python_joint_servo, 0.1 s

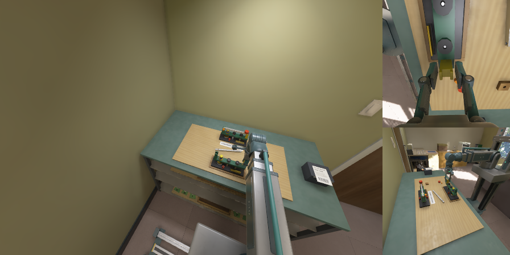R joints -5 90 30 30 0 -90 -86, 569 45 111, 0 0 -100, 100 1 0, 32. Torso joints 629. Base. Camera 32 201 844, 68 27 -69, 37 -93 0
arm.servo_j([-0.085, 1.570, 0.030, 0.030, 0.002, -1.569, -1.496])
arm.gripper.move(0.032)
torso.move(0.629)
base.move(0.000, 0.000, 0.000)

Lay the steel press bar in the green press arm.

arm.servo_j([-0.086, 1.608, 0.031, 0.031, 0.002, -1.607, -1.495])
arm.gripper.move(0.029)
